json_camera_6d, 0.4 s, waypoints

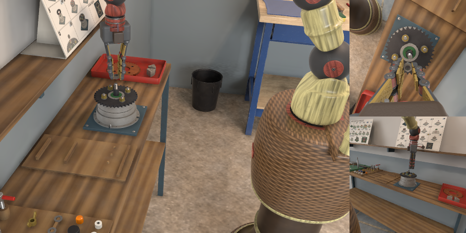R -202 -151 1365, -6 83 55, -93 14 -33, 18. Base. Camera 800, 6 -84 -54
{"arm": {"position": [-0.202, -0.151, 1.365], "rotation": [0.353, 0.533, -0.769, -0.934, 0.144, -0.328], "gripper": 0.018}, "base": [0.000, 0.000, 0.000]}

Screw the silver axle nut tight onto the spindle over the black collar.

{"arm": {"position": [-0.203, -0.138, 1.349], "rotation": [0.375, 0.523, -0.765, -0.925, 0.160, -0.344], "gripper": 0.013}, "base": [0.000, 0.000, 0.000]}
